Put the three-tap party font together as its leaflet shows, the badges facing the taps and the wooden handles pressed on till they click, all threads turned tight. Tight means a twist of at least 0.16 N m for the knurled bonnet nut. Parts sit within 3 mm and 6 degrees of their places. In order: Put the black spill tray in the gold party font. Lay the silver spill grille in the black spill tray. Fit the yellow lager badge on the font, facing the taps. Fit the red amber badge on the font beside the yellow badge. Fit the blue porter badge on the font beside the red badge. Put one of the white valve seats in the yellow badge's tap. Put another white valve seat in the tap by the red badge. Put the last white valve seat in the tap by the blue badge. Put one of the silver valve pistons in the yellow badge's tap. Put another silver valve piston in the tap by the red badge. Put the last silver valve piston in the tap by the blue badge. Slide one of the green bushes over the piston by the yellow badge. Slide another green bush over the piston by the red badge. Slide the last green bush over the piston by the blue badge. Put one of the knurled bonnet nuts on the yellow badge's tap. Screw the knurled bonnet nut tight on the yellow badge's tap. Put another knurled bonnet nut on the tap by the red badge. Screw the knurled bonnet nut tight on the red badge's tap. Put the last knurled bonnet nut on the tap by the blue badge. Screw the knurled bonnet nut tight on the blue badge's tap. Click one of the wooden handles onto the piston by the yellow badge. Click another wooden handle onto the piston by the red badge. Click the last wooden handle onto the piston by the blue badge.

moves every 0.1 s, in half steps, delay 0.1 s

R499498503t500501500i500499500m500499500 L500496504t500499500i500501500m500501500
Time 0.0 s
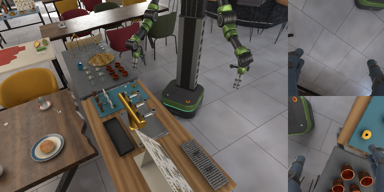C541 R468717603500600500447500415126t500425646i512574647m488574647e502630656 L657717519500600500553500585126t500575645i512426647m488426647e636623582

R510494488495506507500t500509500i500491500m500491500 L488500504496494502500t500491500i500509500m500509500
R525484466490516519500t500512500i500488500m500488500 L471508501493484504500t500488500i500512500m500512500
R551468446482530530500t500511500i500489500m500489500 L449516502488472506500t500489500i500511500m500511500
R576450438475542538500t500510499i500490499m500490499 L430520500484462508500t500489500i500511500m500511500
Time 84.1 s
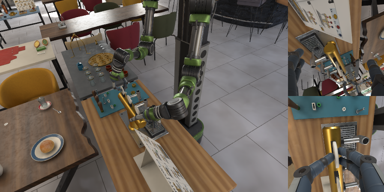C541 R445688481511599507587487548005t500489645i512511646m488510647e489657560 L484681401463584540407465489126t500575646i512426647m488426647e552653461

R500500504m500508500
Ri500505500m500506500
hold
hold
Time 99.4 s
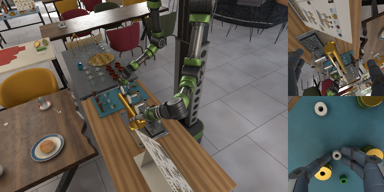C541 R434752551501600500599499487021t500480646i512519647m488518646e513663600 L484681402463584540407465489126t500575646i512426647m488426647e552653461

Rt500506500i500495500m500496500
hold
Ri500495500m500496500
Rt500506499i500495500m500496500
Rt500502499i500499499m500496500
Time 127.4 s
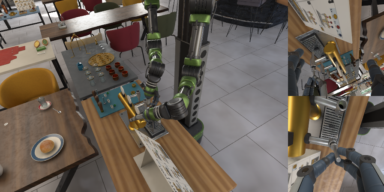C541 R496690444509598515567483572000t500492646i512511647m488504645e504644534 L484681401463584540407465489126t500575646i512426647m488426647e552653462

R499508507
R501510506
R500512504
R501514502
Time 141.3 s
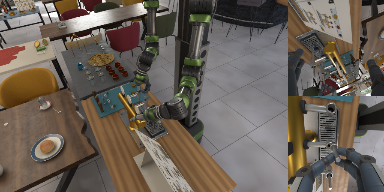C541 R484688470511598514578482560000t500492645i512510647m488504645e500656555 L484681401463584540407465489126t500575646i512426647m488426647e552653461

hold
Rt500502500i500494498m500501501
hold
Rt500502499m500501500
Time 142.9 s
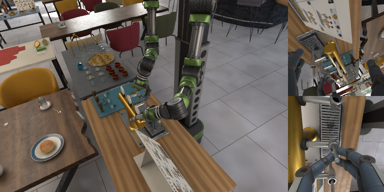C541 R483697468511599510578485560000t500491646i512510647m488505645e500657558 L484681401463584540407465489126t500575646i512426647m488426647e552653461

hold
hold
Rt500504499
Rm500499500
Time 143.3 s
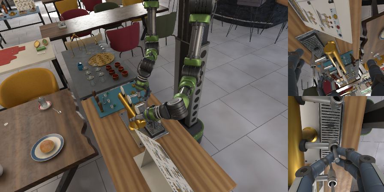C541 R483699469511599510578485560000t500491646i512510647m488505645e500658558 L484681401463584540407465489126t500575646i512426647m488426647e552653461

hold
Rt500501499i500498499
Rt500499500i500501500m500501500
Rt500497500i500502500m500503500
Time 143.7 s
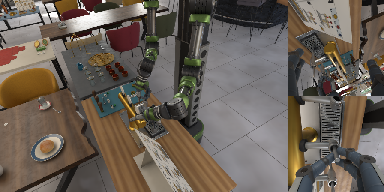C541 R483699469511599510578485560000t500491646i512510647m488504645e500658558 L484681401463584540407465489126t500575646i512426647m488426647e552653461

Rt500496500i500503500m500505500
Rt500495500i500504500m500506500
Rt500494500i500505500m500508501
Rt500496500m500507501
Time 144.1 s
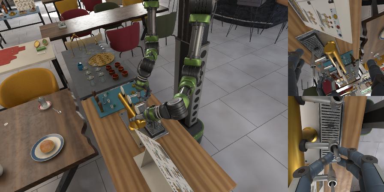C541 R483698469511599510578485560008t500486646i512514647m488509645e500658558 L484681401463584540407465489126t500575646i512426647m488426647e552653461

Ri500501500m500505501
hold
R502496504m500502500
R502476504
R499448503
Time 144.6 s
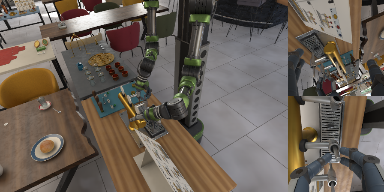C541 R483698469511599510578485560015t500483646i512516647m488515646e500658558 L484681401463584540407465489126t500575646i512426647m488426647e552653461

R492412506500510500500
R481388512500520500500
R454386529500530500500
R427402545500536500500
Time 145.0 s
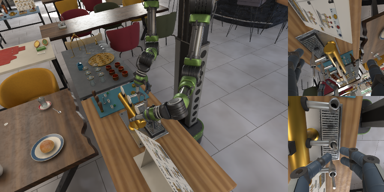C541 R482687469511599510581485557016t500483646i512516647m488516646e500656555 L484681401463584540407465489126t500575646i512426647m488426647e552653461

R399436562500540500500
R385464569500542500500
R376492574500542500500
R376510574501542502500
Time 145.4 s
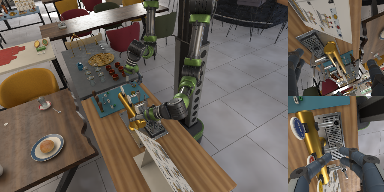C541 R467674477513599506592486538016t500483646i512516647m488516646e495656555 L484681401463584540407465489126t500575646i512426647m488426647e552653461

R376524574501542502500
R380534572501542502500
R381542571500542500500
R383550570500542500500
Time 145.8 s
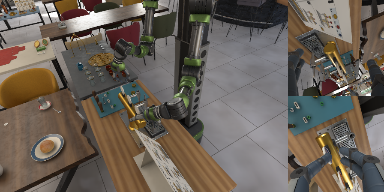C541 R449676488514599503597485517016t500483646i512516647m488516646e489657560 L484681402463584540407465489126t500575646i512426647m488426647e552653461

R385558569500542500500
R387564568501542502500
R390570566499540503500
R394576565499540503500
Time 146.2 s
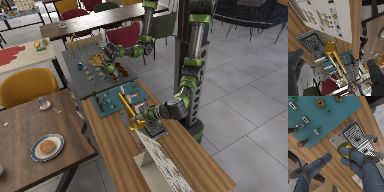C541 R426686500515599499598485489016t500483646i512516647m488516646e483658565 L484681402463584540407465489126t500575646i512426647m488426647e552653461

R399582562499542503500
R402590558499542503500
R409598554499542503500
R416604551498542501500
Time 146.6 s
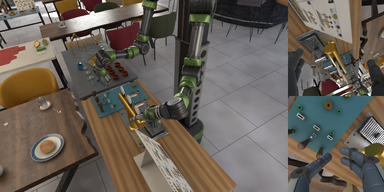C541 R409700510514599495593485466016t500483646i512516647m488516646e478657567 L484681402463584540407465489126t500575646i512426647m488426647e552653461

R428614544498540501500
R443618537498538501500
R461608525501526502500
R479586516
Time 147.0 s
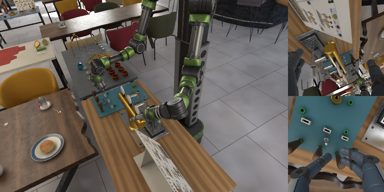C541 R396719518514599492582484445016t500483646i512516647m488516646e471654566 L484681402463584540407465489126t500575646i512426647m488426647e552653461

R491554509
R497524504499502503500
hold
R503500501
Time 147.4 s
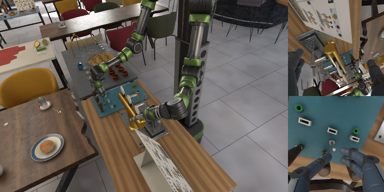C541 R393730519513599492579485440016t500483646i512516647m488516646e467652565 L484681402463584540407465489126t500575646i512426647m488426647e552653461

hold
hold
R499510503
R498524501499500498500
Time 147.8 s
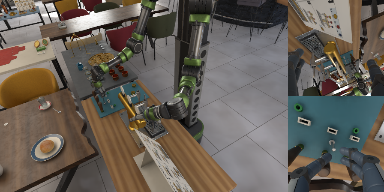C541 R393731519512599491579485440016t500483646i512516647m488516646e467652565 L484681402463584540407465489126t500575646i512426647m488426647e552653461

R498546501
R499558503
R501554502
R502540504
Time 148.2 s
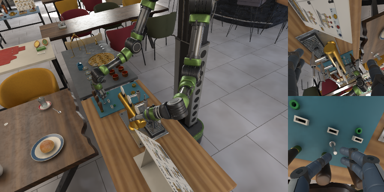C541 R392737519513599491579484440016t500483646i512516647m488516646e464650563 L484681402463584540407465489126t500575646i512426647m488426647e552653461

R501522502
hold
hold
hold
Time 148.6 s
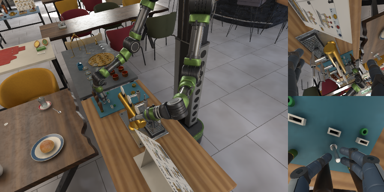C541 R392743519513599491579484440016t500483646i512516647m488516646e462648561 L484681402463584540407465489126t500575646i512426647m488426647e552653461

hold
Rt500506499i500494499m500496500
hold
Rt500506500i500494500m500496500
Rt500504500i500496500m500495500
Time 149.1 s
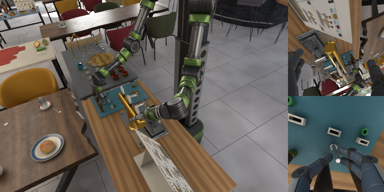C541 R392743519513599491579484440009t500487645i512512646m488514646e462648561 L484681402463584540407465489126t500575646i512426647m488426647e552653461

Rt500504500i500495500
Rt500499500i500500499m500495500
Rt500499500i500500499m500495500
Rm500495500
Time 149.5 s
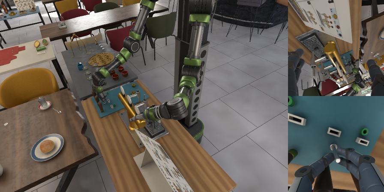C541 R392743519513599491579484440003t500489646i512510647m488509646e462648561 L484681402463584540407465489126t500575646i512426647m488426647e552653461

Rt500504498i500497499m500500499
Rt500507498i500495499m500499499
R501494502t500506498m500500499
R501486502i500495498
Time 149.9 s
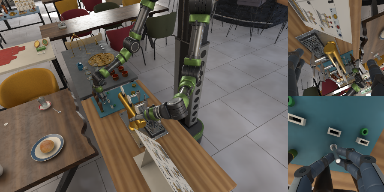C541 R392743519513599491579484440001t500490645i512510647m488506646e462648561 L484681402463584540407465489126t500575646i512426647m488426647e552653461

R501478502t500503499i500493498
R501470502
R502472504
R504480503
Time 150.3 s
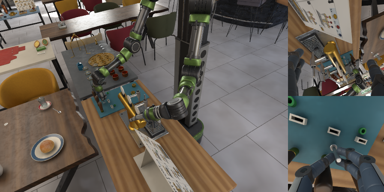C541 R392740519512599491579485440000t500491645i512510647m488505645e463649562 L484681402463584540407465489126t500575646i512426647m488426647e552653461

hold
R501496502
hold
hold
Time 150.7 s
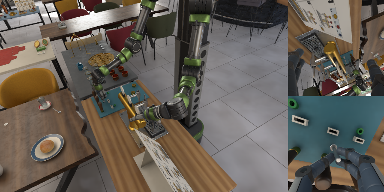C541 R392738519512599491579484440000t500491645i512510647m488505645e465650563 L484681402463584540407465489126t500575646i512426647m488426647e552653461

R514468497500488500500
R531436490500474500500
R560412482500462500500
R582406475502456499500
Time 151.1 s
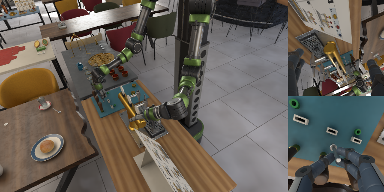C541 R394734518513599492582485445000t500491645i512510647m488505645e468652565 L484681401463584540407465489126t500575646i512426647m488426647e552653461

R599408469502452499500
R607414467502450499500
R610420465501450497500
R614424463501450497500
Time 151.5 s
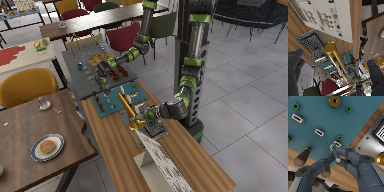C541 R409718513514599496594485468000t500491645i512509647m488505645e480658570 L484681402463584540407465489126t500575646i512426647m488426647e552653461

R616428462503450496500
R620430462503450496500
R622434461503450496500
R622436461501450497500
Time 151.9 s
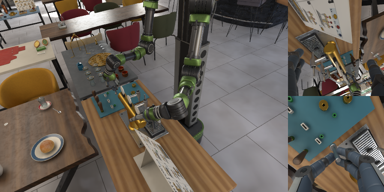C541 R428706507515599502599485496000t500491645i512509647m488505645e489661573 L484681402463584540407465489126t500575646i512426647m488426647e552653461

R624440460501450497500
R624442460501450497500
R625448459503452496500
R624456460501454497500
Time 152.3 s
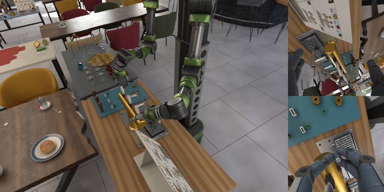C541 R448696500514599507596484524000t500491645i512509647m488505645e495662575 L484681401463584540407465489126t500575646i512426647m488426647e552653461

R609472466501466497500
R584490474501478497500
R551500485
Rt500503499i500493497
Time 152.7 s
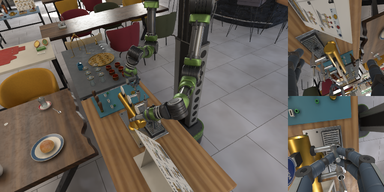C541 R467690494513599511588483544000t500491645i512509647m488505645e498662574 L484681401463584540407465489126t500575646i512426647m488426647e552653461

R507500501
hold
hold
hold
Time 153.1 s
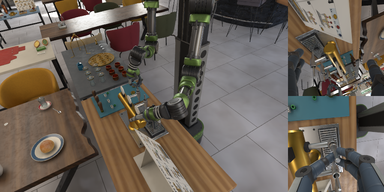C541 R470691493514598512587483546000t500490646i512509647m488505645e499662573 L484681401463584540407465489126t500575646i512426647m488426647e552653461

R502500504496500500500
R500504504492500502500
R500508504492500502500
R500510504
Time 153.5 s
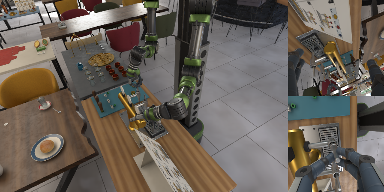C541 R470691493513599509587484546000t500490646i512509647m488505645e499662574 L484681401463584540407465489126t500575646i512426647m488426647e552653461

R500512504
R502514504
R501520502
R501526502
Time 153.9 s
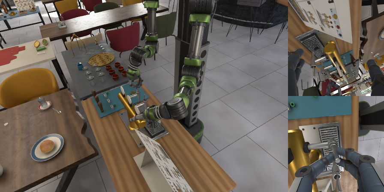C541 R470694493513599508587485546000t500490646i512509647m488505645e499663576 L484681402463584540407465489126t500575646i512426647m488426647e552653461

R499526503
R500522504
R500514504
hold
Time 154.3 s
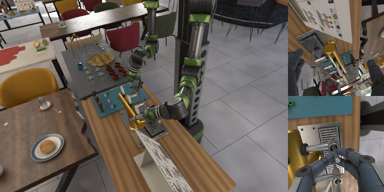C541 R470698493513599508587485546000t500490646i512509647m488505645e500663577 L484681401463584540407465489126t500575646i512426647m488426647e552653461

hold
hold
Rt500502499i500495498
Rt500501500i500498499
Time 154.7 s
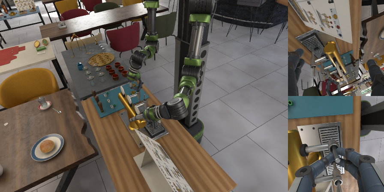C541 R470698493513599508587485546000t500490646i512509647m488505645e500663578 L484681401463584540407465489126t500575646i512426647m488426647e552653461

Rt500499500i500501500m500501500
Rt500498500i500502500m500503500
Rt500497500i500503500m500504500
Rt500496500i500504500m500505500
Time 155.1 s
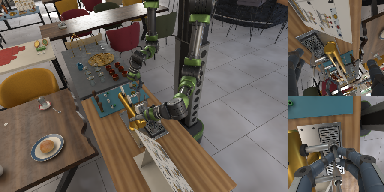C541 R470698493513599508587485546003t500488646i512511647m488507645e500663578 L484681401463584540407465489126t500575646i512426647m488426647e552653461

Rt500492500i500508500m500510501
Ri500506500
Rm500507501
hold
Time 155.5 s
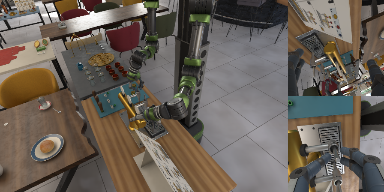C541 R470698493513599508587485546018t500481646i512518647m488516646e500663578 L484681401463584540407465489126t500575646i512426647m488426647e552653461

R501496502
R501476502
R498454505
R487436518498506501500
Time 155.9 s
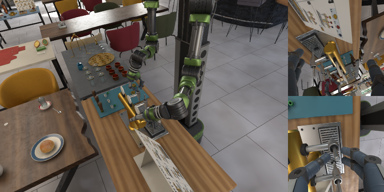C541 R470697493513599508587485546021t500480646i512518647m488518646e500663577 L484681402463584540407465489126t500575646i512426647m488426647e552653461

R470436538499510503500
R452474559498516505500
R439522577498518505500
R434562584498520505500
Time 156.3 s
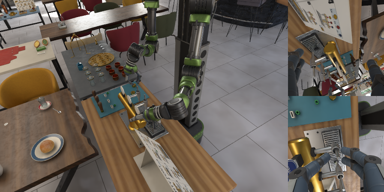C541 R464689499511599506590487541021t500480646i512518647m488518646e499663578 L484681401463584540407465489126t500575646i512426647m488426647e552653461

R434580584499522507500
R436592581497522508500
R437596578497522508500
R440600574497522508500
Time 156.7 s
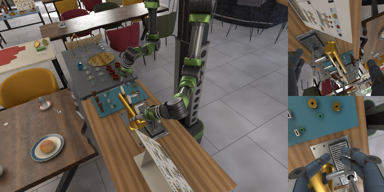C541 R453702513509600504595490529021t500480646i512518647m488518646e502664590 L484681402463584540407465489126t500575646i512426647m488426647e552653461

R442602571497522508500
R446606569497522508500
R449610567497522508500
R451614562497522508500
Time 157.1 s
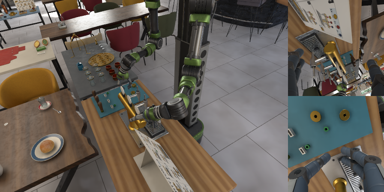C541 R443720524506600501598494517021t500480646i512518647m488518646e507664597 L484681402463584540407465489126t500575646i512426647m488426647e552653461

R458616554497520508500
R469602541497516508500
R480582526
R491550514499504503500
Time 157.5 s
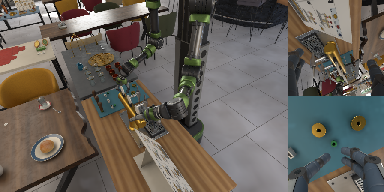C541 R436739533502600500600498506021t500480646i512518647m488518646e508664598 L484681402463584540407465489126t500575646i512426647m488426647e552653461

hold
hold
hold
hold
R499510503
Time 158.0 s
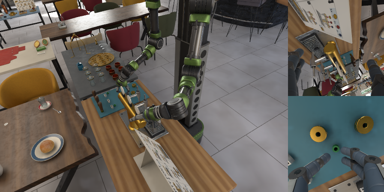C541 R435743533501600500600499505021t500480646i512518647m488518646e508664597 L484681402463584540407465489126t500575646i512426647m488426647e552653461

R497524504
R497538504
R499544503
R501538502
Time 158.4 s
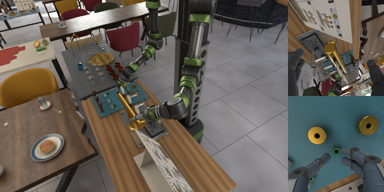C541 R435747534501600500600499505021t500480646i512518647m488518646e507664596 L484681402463584540407465489126t500575646i512426647m488426647e552653461

R500526500
R501514502
hold
hold
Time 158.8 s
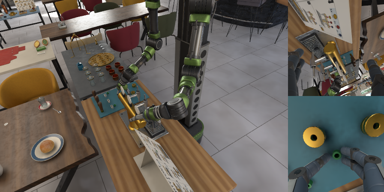C541 R435752534501600500600499505021t500480646i512518647m488518646e505664594 L484681402463584540407465489126t500575646i512426647m488426647e552653461

hold
Rt500505499i500495499m500496500
R501500502t500506499i500494499m500495500
Rt500506500i500494500
Rt500504500i500495500m500495500
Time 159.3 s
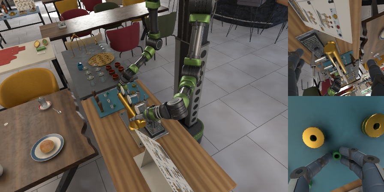C541 R435752534501600500600499505014t500483645i512515647m488516647e505664594 L484681402463584540407465489126t500575646i512426647m488426647e552653461

Rt500499500i500499500m500499500
Rt500503499i500498499m500497499
R501498502t500505497i500496498m500496498
R501492502
R501484502t500506498
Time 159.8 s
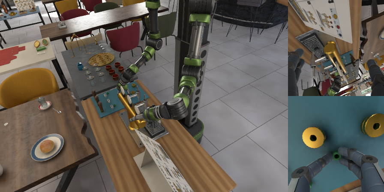C541 R435752534501600500600499505010t500485645i512513647m488513647e505664594 L484681402463584540407465489126t500575646i512426647m488426647e552653461

R501474502i500496499m500496499
R501470502
R501476502
hold
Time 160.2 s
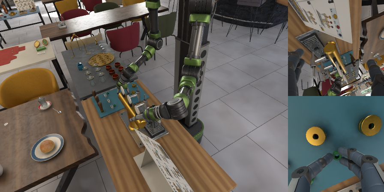C541 R435748534501600500600499505010t500486645i512513647m488514647e506664595 L484681402463584540407465489126t500575646i512426647m488426647e552653461

hold
hold
hold
R500464500500494500500
R504428498500488500500
